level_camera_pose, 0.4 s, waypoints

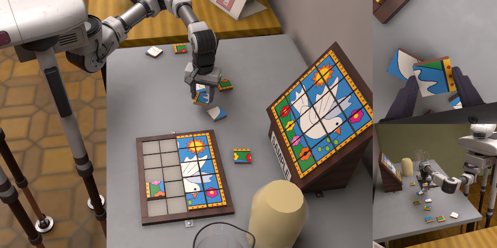R 50 895 965, 1 100 0, -95 1 30, 50. Base. Camera 960, 0 73 68, 100 1 0
R512724491501600500405501530050 B500500500

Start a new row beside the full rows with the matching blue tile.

R496725467500600500441500581046
